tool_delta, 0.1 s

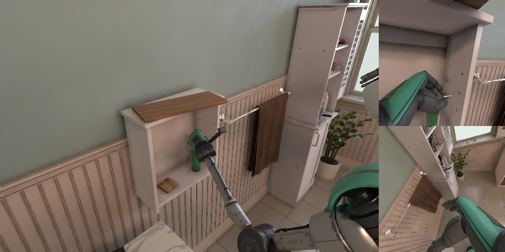R 718 274 941, -77 57 30, 58 41 70, 96, tips 15 -12 123, 21 106 124, 4 106 125, -13 107 122, -28 104 102. L 62 528 901, 36 62 70, 64 38 -67, 0, tips 15 -36 125, 16 -58 125, 7 -44 65, -10 -42 58, -22 -41 52. Camera 704, -1 45 89, 100 2 0

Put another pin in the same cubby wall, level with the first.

R500500500500500500500 L510498507502504496499t500492498i501507498m500500500r500500500l500500500
